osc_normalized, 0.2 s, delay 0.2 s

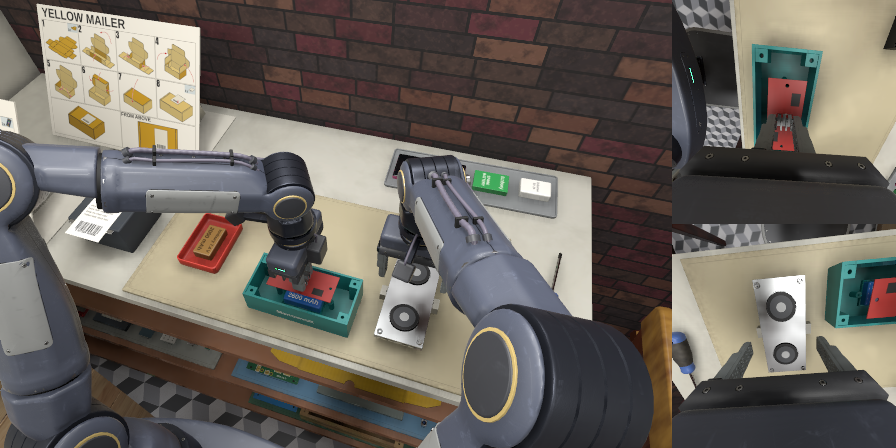R 470 -135 895, 0 0 -100, -5 100 0, 92. L 411 40 888, 0 0 -100, 100 4 0, 23. Base. Camera 69 -184 1542, 56 25 -79, 37 -93 -4

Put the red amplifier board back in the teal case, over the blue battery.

[0.000, 0.000, 0.000, 0.000, 0.000, 0.000, -0.67, 0.001, 0.002, -0.004, 0.000, 0.000, 0.000, 0.68, 0.000, 0.000, 0.000]
